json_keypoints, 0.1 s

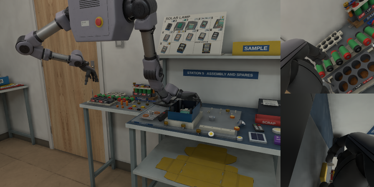R 444 -392 20, -41 -70 -59, 80 -59 14, 23, tips 16 20 108, 23 72 110, 5 43 74, -11 40 66, -27 38 59. L 275 360 178, 0 0 -100, -100 0 0, 96, tips 15 12 123, 26 -105 124, 5 -106 125, -16 -106 122, -40 -102 103. Base. Camera -901 -718 451, 85 48 -23, 48 -87 -3
{"right": {"points": [493.3, -308.0, 90.8, 427.4, -379.5, 17.3, 461.3, -404.4, 23.4], "thumb": [15.6, 20.4, 108.4], "index": [23.2, 72.5, 110.0], "middle": [5.0, 43.4, 74.3], "ring": [-11.3, 40.2, 65.6], "little": [-27.1, 37.7, 59.0]}, "left": {"points": [274.6, 360.0, 298.3, 216.7, 360.0, 178.3, 332.7, 360.0, 178.3], "thumb": [15.0, 12.0, 123.1], "index": [25.9, -105.4, 124.4], "middle": [5.0, -106.2, 125.3], "ring": [-16.1, -106.4, 121.7], "little": [-39.7, -102.0, 103.2]}, "base": [0.0, 0.0, 0.000]}

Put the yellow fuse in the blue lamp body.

{"right": {"points": [493.1, -308.1, 89.9, 428.2, -380.2, 16.5, 460.1, -403.6, 22.1], "thumb": [15.6, 23.4, 108.4], "index": [23.2, 68.5, 110.0], "middle": [5.0, 43.5, 74.4], "ring": [-11.6, 40.8, 65.1], "little": [-27.3, 37.6, 59.0]}, "left": {"points": [274.6, 359.8, 298.2, 216.5, 359.7, 178.2, 332.5, 359.8, 178.2], "thumb": [15.0, 11.9, 123.1]}, "base": [0.0, -0.2, 0.000]}
